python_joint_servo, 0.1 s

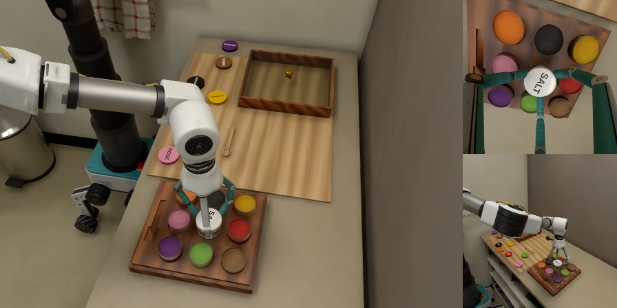R joints 65 71 -89 94 78 -66 41, 510 -519 86, 3 -1 -100, 96 -26 3, 52, tips 0 -31 197, 27 18 198, -29 18 199. Torso joints 517. Base. Camera 650 -950 870, -12 62 -78, 98 19 -1
arm.servo_j([1.128, 1.241, -1.558, 1.635, 1.358, -1.152, 0.707])
arm.gripper.move(0.052)
arm.move_thumb(0.000, -0.031, 0.197)
arm.move_index(0.027, 0.018, 0.198)
arm.move_middle(-0.029, 0.018, 0.199)
torso.move(0.517)
base.move(0.000, 0.000, 0.000)

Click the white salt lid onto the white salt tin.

arm.servo_j([1.124, 1.239, -1.560, 1.636, 1.354, -1.148, 0.710])
arm.gripper.move(0.037)
arm.move_thumb(0.000, 0.015, 0.180)
arm.move_index(-0.031, -0.017, 0.166)
arm.move_middle(0.029, -0.020, 0.166)
